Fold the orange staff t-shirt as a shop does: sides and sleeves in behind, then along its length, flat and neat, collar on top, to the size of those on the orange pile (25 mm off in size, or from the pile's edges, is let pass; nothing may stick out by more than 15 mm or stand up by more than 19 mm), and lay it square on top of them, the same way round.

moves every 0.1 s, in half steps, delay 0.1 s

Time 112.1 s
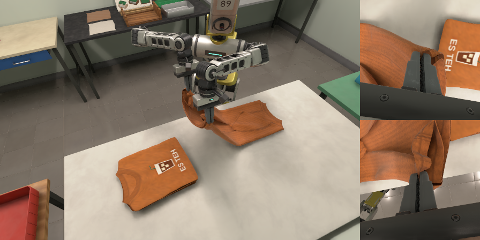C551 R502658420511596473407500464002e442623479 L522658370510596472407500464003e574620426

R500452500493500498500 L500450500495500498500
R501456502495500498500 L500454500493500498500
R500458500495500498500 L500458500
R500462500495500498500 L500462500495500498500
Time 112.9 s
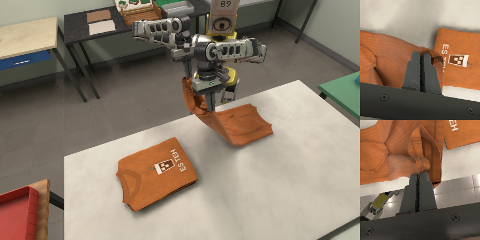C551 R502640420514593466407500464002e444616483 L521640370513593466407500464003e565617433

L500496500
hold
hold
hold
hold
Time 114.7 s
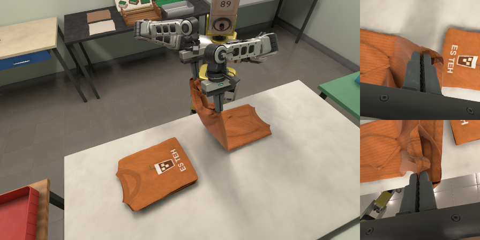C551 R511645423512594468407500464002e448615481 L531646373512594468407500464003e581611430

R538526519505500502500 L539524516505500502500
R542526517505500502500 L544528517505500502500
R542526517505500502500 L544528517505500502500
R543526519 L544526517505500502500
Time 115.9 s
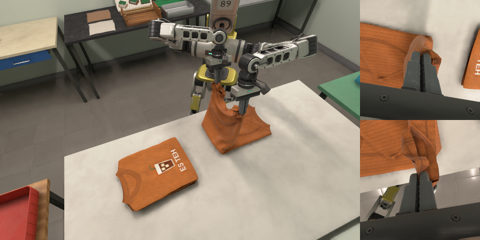C551 R541663436502597474407492464002e470609469 L561663384502597474407493464003e624615430

R539522516501500504500 L539520516502500506500
R537520515502500506500 L536520513501500504500
R534518514502500506500 L536520513501500504500e541514515
R532516512501500504500 L534518514501500504500e540514518
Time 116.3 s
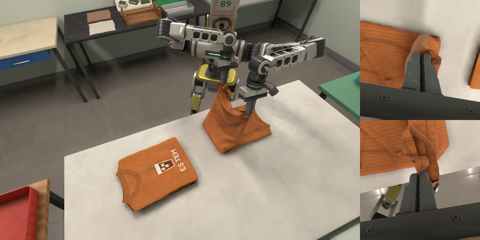C551 R548667439499597475407490464002e477609467 L568667387499597475407490464003e632618432

R530516513499500504500 L530514513501500504500e537516515
R529514511 L527514510501500504500e532518512
R526512508501500502500 L524512509
R520510508501500502500 L520510508501500502500
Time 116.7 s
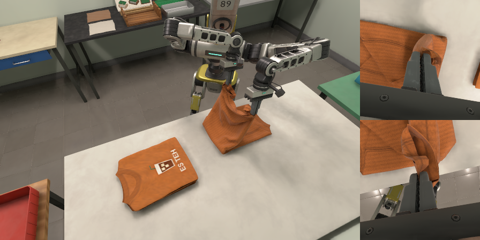C551 R555671441496597475408487464002e487608466 L575671390496597476408487464003e642622436

R510506505 L512504504
hold
R500500500
hold
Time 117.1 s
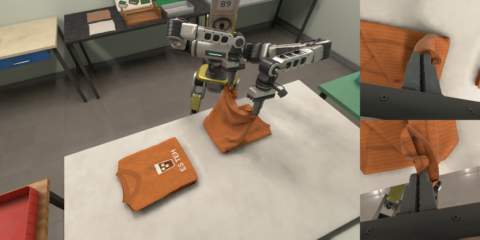C551 R556672442495597475408486464002e488608465 L577672391495597476408487464003e643623436

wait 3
B500500502
R497498499 L497500499499500503500 B500500503
R497498499501502502500 B500500504
R496500499 L496500499500502500500 B500500505
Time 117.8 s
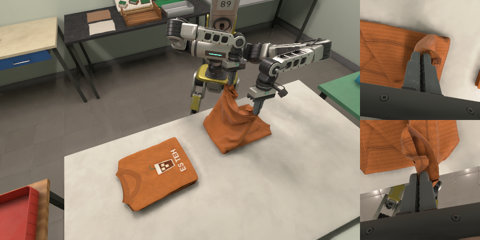C551 R557671442495597475408486464002e489608465 L577672390495597476408486464003e644624437

L493500498 B500500506
R496500499500502500500 L489500498 B500500507
R494500500 L489500498500502500500 B500500509
R492500501500504500500 L489500498500504500500 B500500510
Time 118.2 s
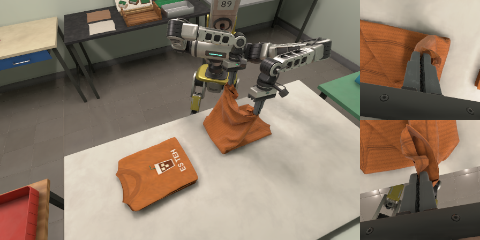C551 R557672442495597476408486463002e489608464 L578672391495597476408486463003e644623438

R491500499 L487500498 B500500511
R489500499500504500500 L482500498500504500500 B500500512
R489500499500504500500 L479500495500504500500 B500500513
R489500499500504500500 L479500495500504500500 B500500513
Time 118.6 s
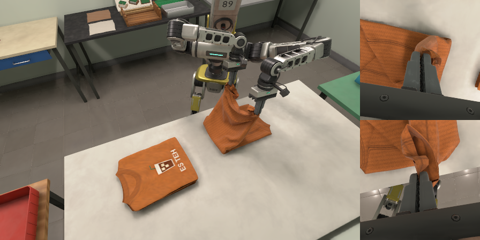C551 R558672442495597476408486462002e489608462 L579672391496597476408486462003e644622440

R487500498500506500500 L477500495498506501500 B500500514
R485500499500506500500 L475500496498506501500 B500500516
R485500499500506500500 L475498494500506500500 B500500517
R484498497500506500500 L475498494500506500500 B500500518
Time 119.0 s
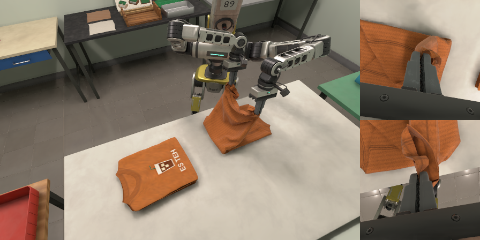C551 R558672442496597476409486462002e489608460 L579672391496597475409486462003e644621441

R482498498500506500500 L472500493500506500500 B500500518
R480500498500508500500 L470500493501508502500e475488488 B500500519
R480500498500508500500 L468500492501508502500 B500500520
R480500498500508500500 L466500493500508500500 B500500521
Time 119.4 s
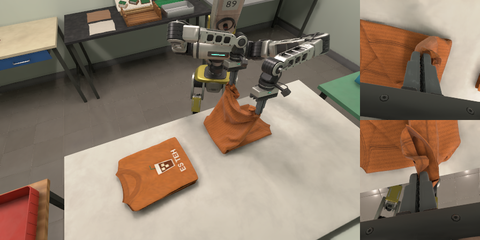C551 R558671442496597476409486462002e489607456 L580671391495597476409486462003e643619444

R480500498501508502500 L464500493500508500500 B500500521
R478500499501508502500 L463500492498508501500 B500500522
R478500499500508500500e482492508 L463500492498508501500 B500500523
R478500497500508500500 L463500492500508500500 B500500523
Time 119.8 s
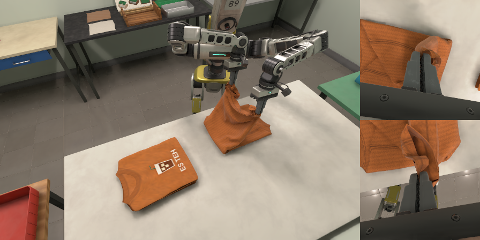C551 R559671442495597476409486461002e490607453 L580672391495597475409486461003e642618446

R476500498500510500500 L461500490500508500500 B500500523
R476500498500510500500 L459500491500510500500 B500500523
R476500498500510500500 L459498491500510500500 B500500524
R476500498500508500500 L459500491500510500500 B500500525
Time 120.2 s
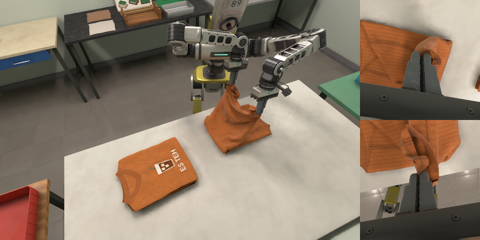C551 R559672442496597476409486461002e490606450 L581672391496597475409486461003e641618448

R476500498500508500500 L459500491500510500500 B500500525
R473500496500510500500 L456500490498510501500e468494486 B500500525
R473500496500510500500 L456500490498510501500 B500500525
R474500498501510502500 L456500490500510500500 B500500525
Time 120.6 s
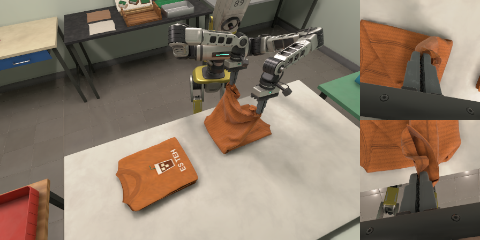C551 R559672442496597476409487460002e491606445 L581672391496597475409486461003e638617452

R474500498501510502500 L456500490501510502500 B500500524
R473500496500510500500 L456500490500510500500 B500500524
R473500496500510500500 L457500492500510500500 B500500525
R474500498500510500500 L457500492500510500500 B500500525
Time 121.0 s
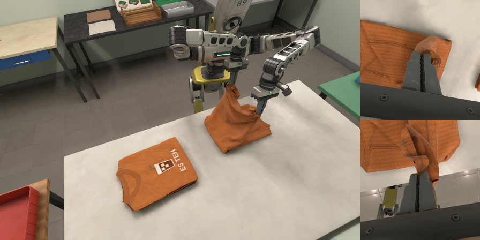C551 R559672442496597476409486461002e492606441 L581672391496597475409486461003e636618454

R476498498500510500500e480492509 L459498491500508500500 B500500524
R474498498498510501500e480492509 L456500490500508500500 B500500524
R474500498500510500500e479498505 L456500490498510501500 B500500523
R476502498500510500500 L458500489498510501500 B500500523
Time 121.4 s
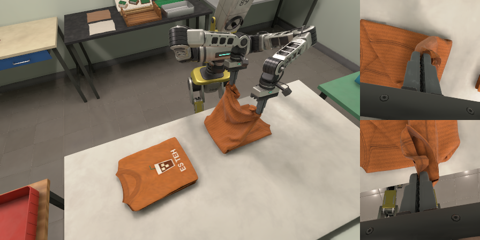C551 R559671442496597475409486461002e492605438 L581672391496597476409486461003e633619456

R476500498500510500500 L459500491500510500500e466500486 B500500523
R476500498500510500500 L459500491500510500500e466500486 B500500522
R476500498500510500500 L461498490500508500500e468502488 B500500521
R478500497500508500500 L461500492500508500500e470504487 B500500521
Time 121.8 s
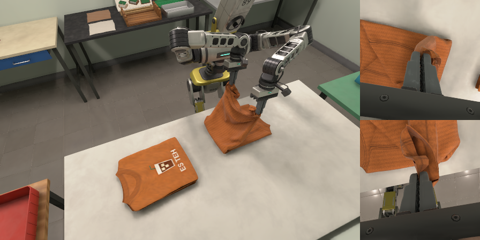C551 R559672442496597476409486462002e493605435 L580672391496597475409486461003e630619459

R478500497501508502500 L461500492500510500500e472506486 B500500520
R478498497501508502500 L463500492500510500500e473504488 B500500519
R478498499500508500500 L465500491500508500500 B500500519
R478500499500508500500 L466500493498506501500 B500500518
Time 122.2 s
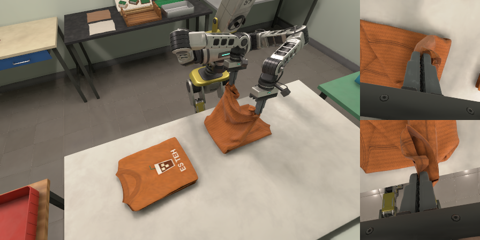C551 R558671442495597476409486462002e494605433 L579672391496597476408487462003e628620460

R480500498500508500500 L466500495499506503500 B500500517
R482500498500508500500 L468500492501508502500 B500500516
R483500500500506500500 L470500493500508500500 B500500516
R483500500500506500500 L472500493500506500500 B500500514
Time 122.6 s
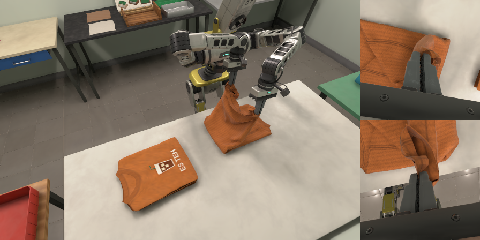C551 R558671442495597476408486462002e494606430 L579672391495597476409486462003e626621462

R485500499500506500500 L473498495500506500500 B500500513
R484500497500506500500 L473500495500506500500 B500500512
R485500499500506500500 L477500495500506500500 B500500511
R487500498498506501500 L480500496500504500500 B500500510
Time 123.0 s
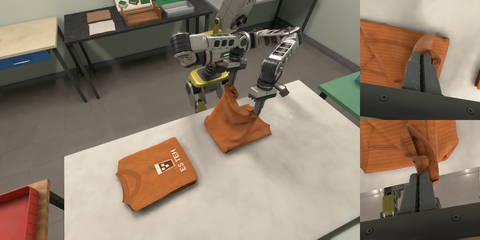C551 R557672442496597476408486463002e494606428 L578672391495597476408486463003e623622463

R489500499 L480500496500504500500 B500500509
R489500499500504500500 L482500496500504500500 B500500508
R491500499 L484500495500504500500 B500500507
R491500499501504502500 L486500496 B500500506
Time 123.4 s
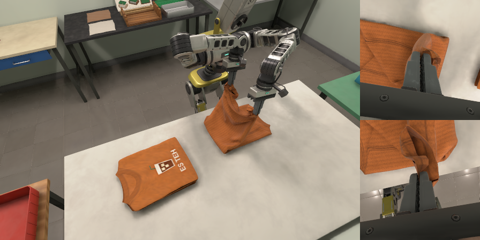C551 R557672442495597475408486463002e494606426 L577672391495597476408486463003e621623463

R494500500 L489500498498502501500 B500500504
R494500500500502500500 L491500499498504501500 B500500503
R494500500 L491500499
R496500499500502500500 L493500498
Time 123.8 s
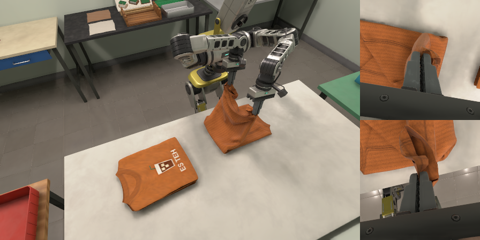C551 R556672442495597475408486464002e495607426 L576672391495597475408486464003e620624464

L495500498
R498500501500502500500 L497500499
L498500501
hold
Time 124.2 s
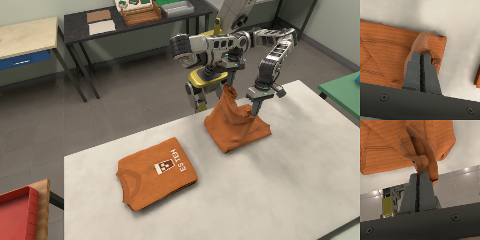C551 R556672442494597475407486465002e494607426 L575672390494597475408486465003e619624463

L500498500500502500500
hold
hold
hold
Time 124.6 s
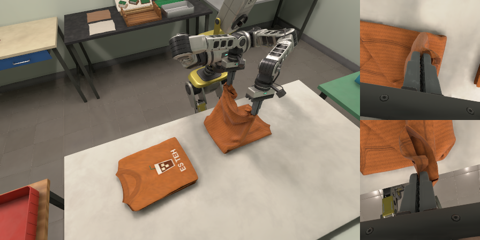C551 R556672442494597475407486465002e494607426 L575671390494597476407486466003e619624463

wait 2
R507500508499500503500 L513500500499500503500
R517502518 L523502500
R524504521498500505500 L532504502498498505500
R525504523498498505500 L534504501498498507500
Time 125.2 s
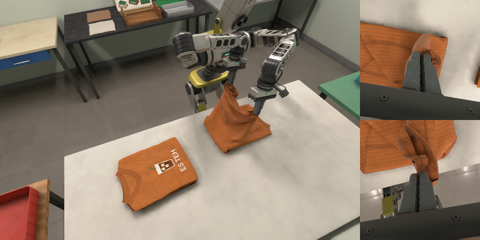C551 R558672444493596475408484465002e497605426 L578672390493597475407484466003e621624464

R526506525498498505500 L536506500498500507500
R528510526498500507500 L538510500498500507500
R528512526498500507500 L540512501498498507500
R529514524498498507500e557490518 L540514501498498507500
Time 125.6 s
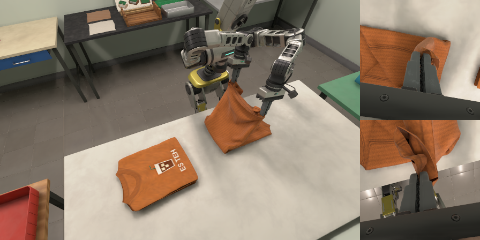C551 R564674450488595473409479465002e509603428 L586674390488596473409479465003e630626466

R529518524499498509500e558492520 L537516502496500508500
R529520522499500509500 L537520502497500510500
R527526522498502511500 L537526502498500511500
R526532521498502511500 L535532503498500511500e539518516
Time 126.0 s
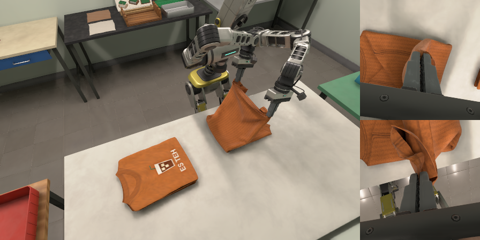C551 R570678455482594471411472465002e522601432 L595678391482594471411472465003e639629469

R526538521498500511500 L533536503498500511500
R524540519499500511500 L533540503498500511500
R525542517499500511500 L531544504498502511500
R524542515498500511500 L527544505498502511500
